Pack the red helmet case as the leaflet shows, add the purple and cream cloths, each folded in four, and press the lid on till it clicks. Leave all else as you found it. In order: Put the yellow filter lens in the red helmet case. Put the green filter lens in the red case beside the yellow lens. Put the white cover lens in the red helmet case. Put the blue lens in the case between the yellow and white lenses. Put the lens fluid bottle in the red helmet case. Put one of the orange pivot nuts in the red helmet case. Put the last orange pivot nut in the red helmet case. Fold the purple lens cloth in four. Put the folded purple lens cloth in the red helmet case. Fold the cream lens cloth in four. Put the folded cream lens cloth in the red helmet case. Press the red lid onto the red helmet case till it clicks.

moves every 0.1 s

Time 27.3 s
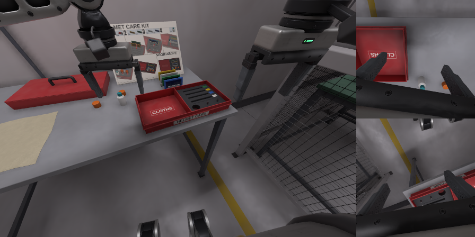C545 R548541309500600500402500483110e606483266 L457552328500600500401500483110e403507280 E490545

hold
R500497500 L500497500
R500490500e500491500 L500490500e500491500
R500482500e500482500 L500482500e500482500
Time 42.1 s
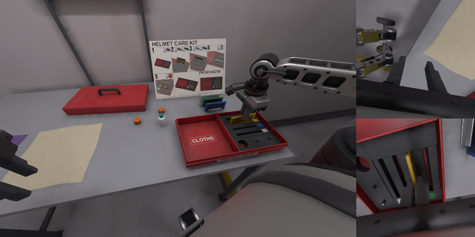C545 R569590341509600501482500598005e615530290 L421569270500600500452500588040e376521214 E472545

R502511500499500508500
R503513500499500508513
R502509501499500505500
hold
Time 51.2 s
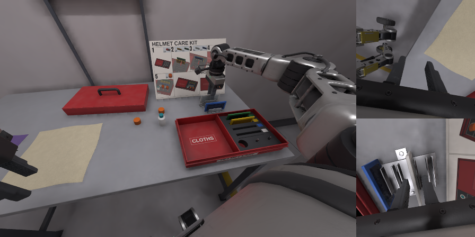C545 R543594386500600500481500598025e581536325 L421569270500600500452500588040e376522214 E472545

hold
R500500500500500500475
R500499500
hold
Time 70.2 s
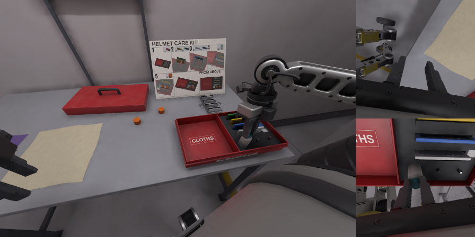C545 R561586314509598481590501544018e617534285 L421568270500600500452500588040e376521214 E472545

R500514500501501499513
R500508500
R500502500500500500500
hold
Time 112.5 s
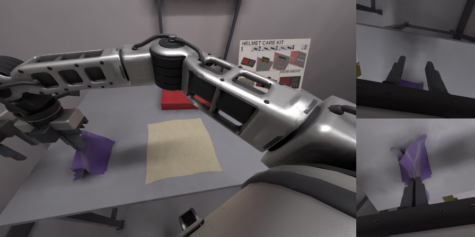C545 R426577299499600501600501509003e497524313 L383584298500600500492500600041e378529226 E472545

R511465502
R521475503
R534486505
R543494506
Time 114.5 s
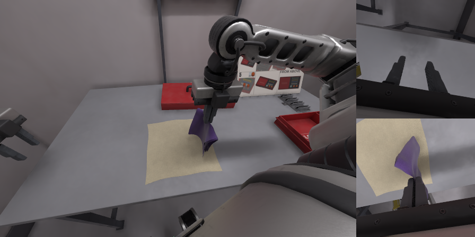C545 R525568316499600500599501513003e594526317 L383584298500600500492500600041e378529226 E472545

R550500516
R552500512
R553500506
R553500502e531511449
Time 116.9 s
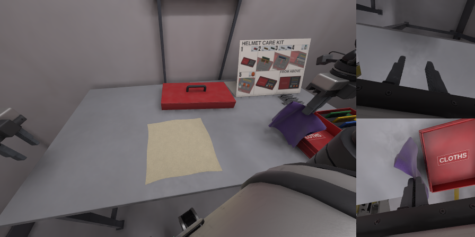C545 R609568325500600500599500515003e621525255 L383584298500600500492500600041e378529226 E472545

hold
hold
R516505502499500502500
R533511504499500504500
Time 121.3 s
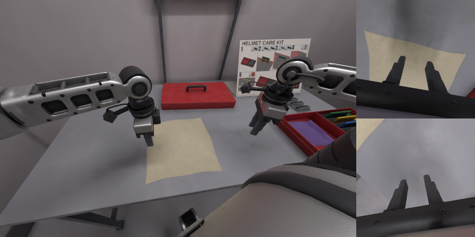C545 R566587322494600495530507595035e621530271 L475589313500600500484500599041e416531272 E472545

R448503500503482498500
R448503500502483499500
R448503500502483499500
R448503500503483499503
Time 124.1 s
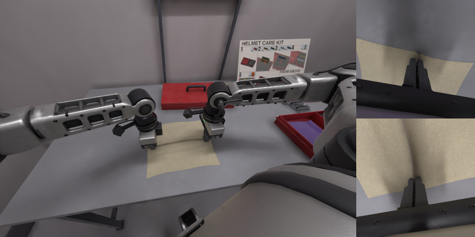C544 R528604323500600501483499599002e599536313 L475604314500600500483500599002e417539272 E472545

hold
R500500500 L500499500
R501481499 L500480499
R500458498 L500458498
R500447497 L500447497
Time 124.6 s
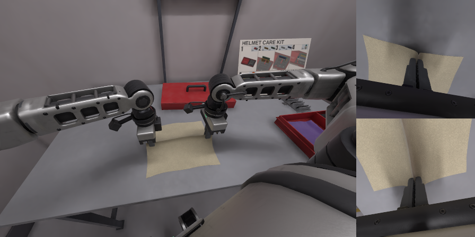C545 R528595323500600501483499599002e600534312 L475595313500600500483500599002e416534272 E472545

R501448497 L500447497
R501449497 L501449497e499472498
R501452495 L501453495e501472498
R501473492 L501474492
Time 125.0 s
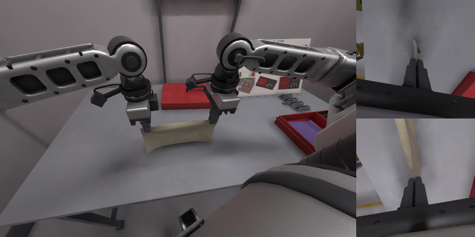C545 R529572321500600501483499598002e600529312 L475572312500600500483500599002e416522271 E472545

R501498493 L501498493
R499517506 L499517506
R497527520 L497527520
R495529528 L495530529
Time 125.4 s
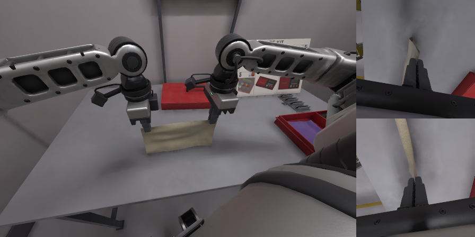C545 R528577324500600500483500599002e599530312 L475577314500600500483500599002e416525272 E472545

R495528531 L494529531
R495528532 L494528531
R495528532 L495528532
R494527532e486505511 L495528533
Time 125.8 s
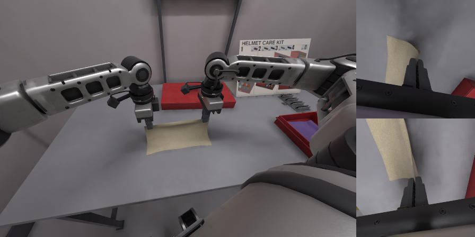C545 R526590337500600500483500599002e595533316 L472589328500600499483501599002e423532275 E472545

R494527532e486503511 L494528532
R495527532 L494528532
R495526529500500500515 L495526530501500500515
R497515518 L497515519
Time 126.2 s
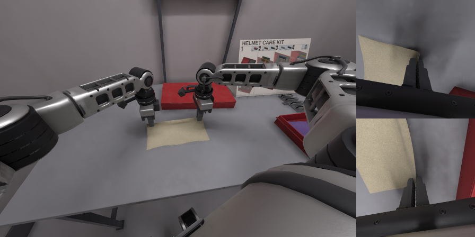C545 R524601351500600499483501599017e588536321 L470601342500600499483501599016e436539278 E472545

R499503506501500500518 L499503507501500500519
hold
R500498500 L500498500
L500499500
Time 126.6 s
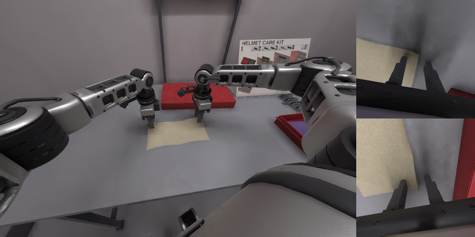C545 R523602353500600500483500599035e587536321 L469602343500600500483500599035e438539279 E472545

R500499500
hold
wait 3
R500500499
hold
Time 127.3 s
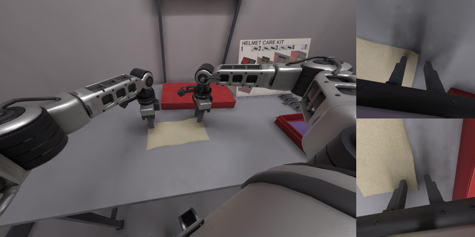C545 R523602353500600500483500599035e587536321 L470602343500600500483500599035e438539279 E472545

hold
hold
R499489500500502500500 L499486496
R496479499500507500507 L497472489e480482498
R489481497500518500500 L493471476
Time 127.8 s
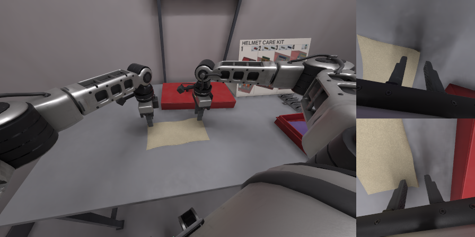C545 R523597352500600500488500599040e587535321 L469596341500600500483500599035e433536278 E472545

R482489497500529500509 L490478463500500500503
R478494496500536500500 L488480457
R477495495500540500507 L488480455
R477495495500541500500 L488480455e464486480
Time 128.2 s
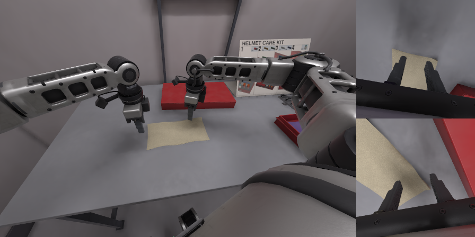C545 R514594351500600500538500592056e581535325 L464586323500600501483499599038e414530271 E472545

R476496496500541500507 L488480455
R476496496500541500500 L487479455
R476496495500541500507 L487479454
R476496495500541500500e481498507 L488480454499500500503
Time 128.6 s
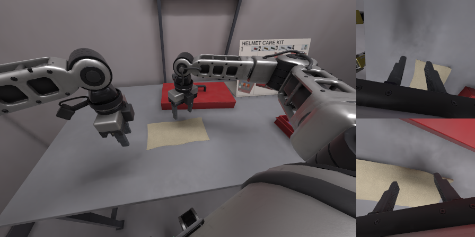C545 R503592349500600500585500552070e572535329 L458577303500600501483499599038e400525261 E472545

R477496496500539500500e482497506 L488481457
R485497498501525500500 L492487473
hold
L501500499
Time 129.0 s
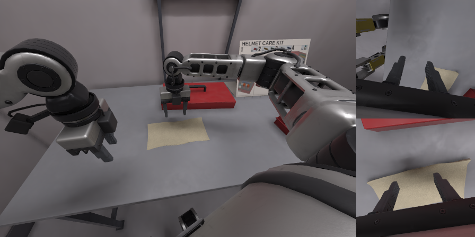C545 R497591347500600500599499517070e567535331 L455572291500600501483499599041e394522254 E472545

R501500500
L500500500
hold
hold
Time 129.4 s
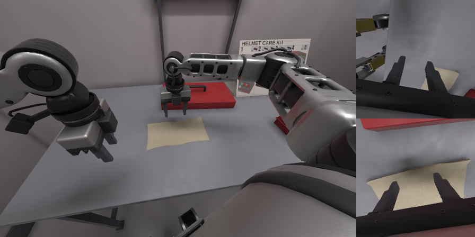C545 R497591347500600500598500517070e567535331 L455572291500600500483500599041e394522254 E472545

hold
R498518497500501501500
R497535495
R497534496499501500500
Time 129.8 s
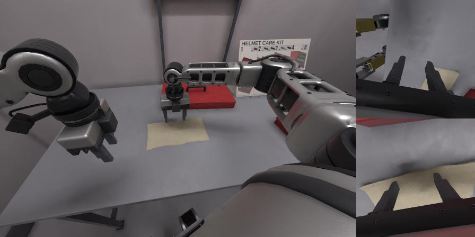C545 R496600346500600500599500516070e566538330 L455572291500600500483500599041e394522254 E472545

R498521498
R499510499
R500503500500500500490
R500501500500500500490
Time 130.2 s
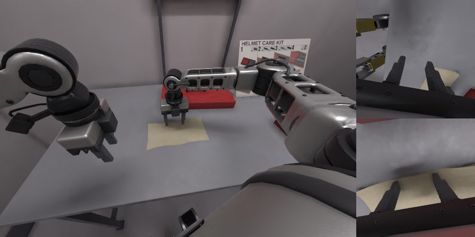C545 R495604346500600500599500516060e565540330 L455572291500600500483500599041e394522254 E472545

R500501500500499500490
R500501500500499500490
R500501500500499500490
R501501500500499500490
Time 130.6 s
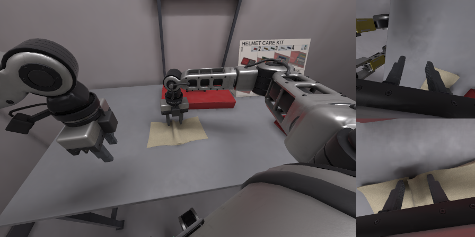C545 R495604346500600500598500517040e565540330 L455572291500600500483500599041e394522254 E472545

R501501500500499500490
R500501500500499500490
R500501500500499500490
R500501500500499500490
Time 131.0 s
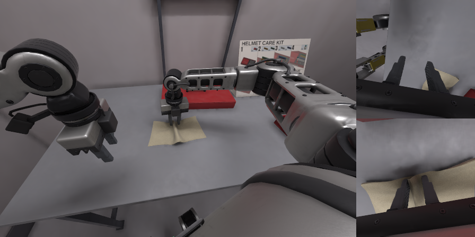C545 R495604346500600500598500519021e566540330 L455572291500600500483500599041e394522254 E472545

hold
R501498499500500500508
R501495496
R503495486
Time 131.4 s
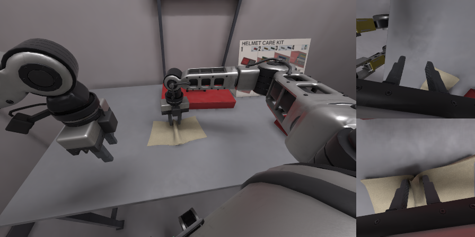C545 R496603344500600500598500519029e566540330 L455572291500600500483500599041e394522254 E472545

R505498477
R506500473
R505500475500500500485
R503502484
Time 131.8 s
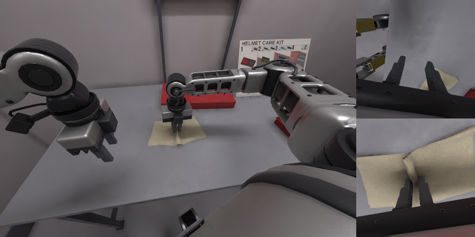C545 R498602333500600500598500519014e570540329 L455572291500600500483500599041e394522254 E472545

R501503493
hold
R500501500
R500501500500500500493
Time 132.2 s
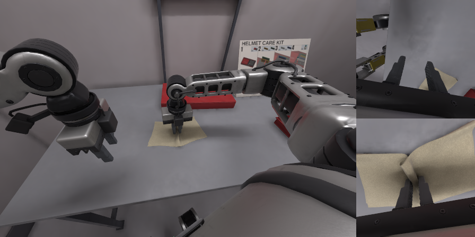C545 R498603333500600500598500519004e570541329 L455572291500600500483500599041e394522254 E472545

R500500500500500500493
R500500500500500500495
hold
hold
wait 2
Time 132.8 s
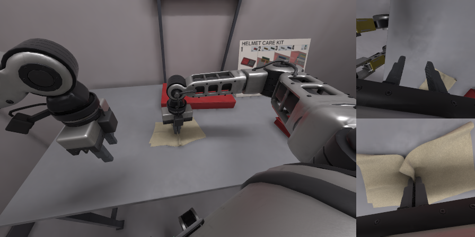C545 R498603332500600500598500519003e570541329 L455572291500600500483500599041e394522254 E472545

hold
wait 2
R500480500
R500460500e500479502
R500452500e499476502
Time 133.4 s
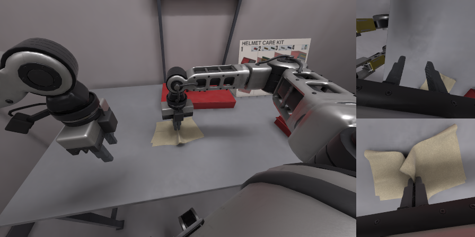C545 R498594333499600501598500519003e570536329 L455571291500600500483500599041e394522254 E472545

R500452500
R502454500
R505457499
R514466498
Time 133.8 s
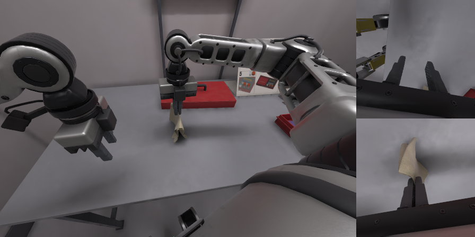C545 R499573332499600501598500519003e571527329 L455570291500600500483500599041e394522254 E472545

R525476498
R537488496
R546496495
R551500494499501499500
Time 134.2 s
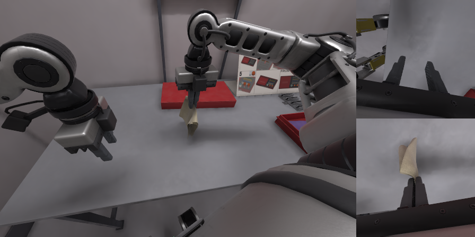C545 R515566331499600501598501519003e585526323 L455571291500600500483500599041e394522254 E472545

R552501494499501499500
R552501494e545503462
R552500494
R552501494500501500500
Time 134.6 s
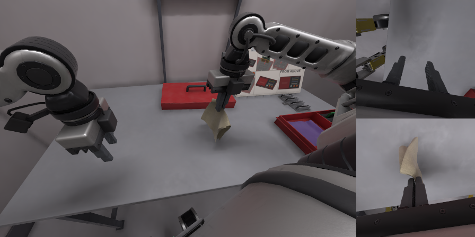C545 R538567328500600500598500518003e605529306 L455572291500600500483500599041e394522254 E472545

R552501494
R552500495
R552500495
R552500494500501499500
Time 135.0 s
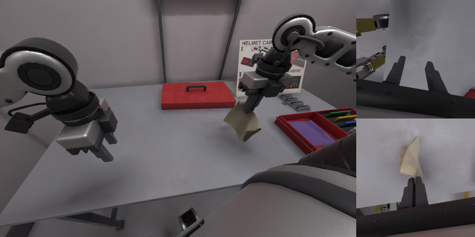C545 R561567326499600500599501517003e617531284 L455572291500600500483500599041e394522254 E472545

R552501494
R552501494500501500500e509497455
R552500494e505486456 Le500500500
R552500494e501476459
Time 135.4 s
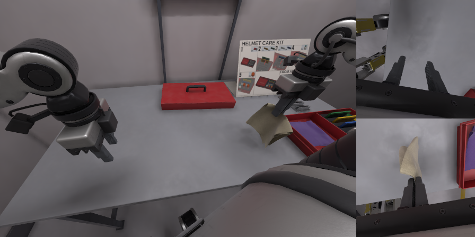C545 R584568323499600500599501516003e622529263 L455572291500600500483500599041e393522254 E472545

R551500495e499480465
R552500495500501499500
R549501495
R529501497
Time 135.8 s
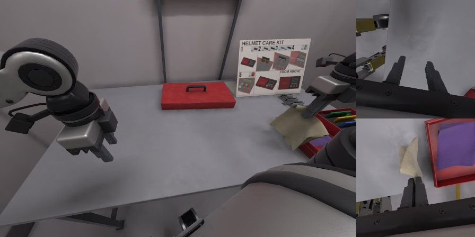C545 R607568320500600500599501515003e621524251 L455572291500600500483500599041e393522254 E472545

R509500499
hold
hold
hold
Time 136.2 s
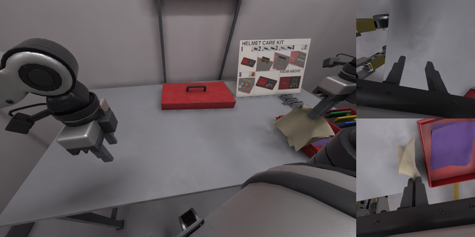C545 R609568320500600500599500515003e621524250 L455572291500600500483500599041e394522254 E472545

hold
hold
R499500501
hold
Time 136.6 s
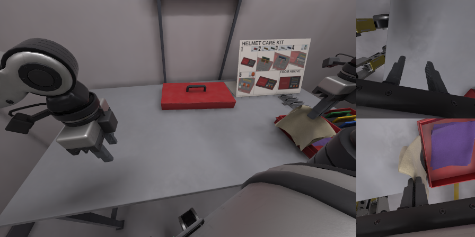C545 R609568320500600500599500515003e621524250 L455572291500600500483500599041e394522254 E472545

hold
hold
hold
hold
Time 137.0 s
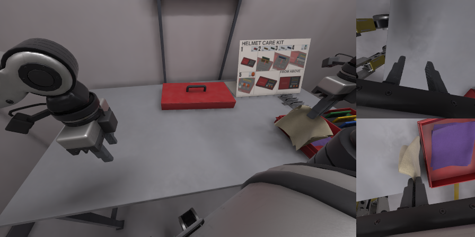C545 R609568320500600500599500515003e621524250 L455572291500600500483500599041e394522254 E472545

R516505502500500502500
R531510504500500504500
R537513505500500505500
R536513505499500505500e501506506
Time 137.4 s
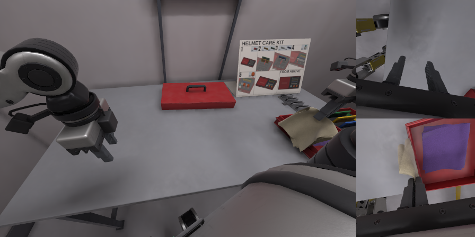C545 R620572322495600499599505515003e621524251 L455572291500600500483500599041e393522254 E472545

R533515505499500504500e502509511
R532517505500500504500
R530520505500500504500
R528521504499500504500
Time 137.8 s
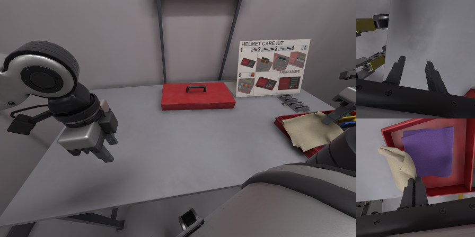C545 R634580324487599498598513514003e622528256 L455573291500600500483500599041e393523254 E472545

R525521504499500504500
R523522503500500504500
R521523503500500504500
R519523503499500505500
